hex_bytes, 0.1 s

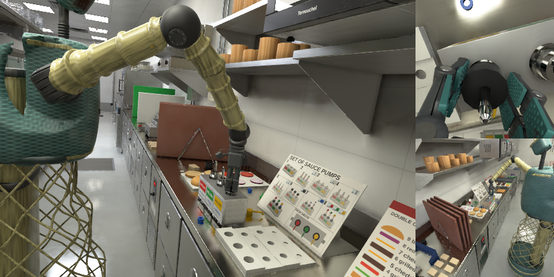R 145 393 1078, 0 100 1, 18 -1 98, 52. Base. Camera 544, 2 19 98, 99 -11 0

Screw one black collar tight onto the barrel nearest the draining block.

7FE7FB804801803AA1A58800800800
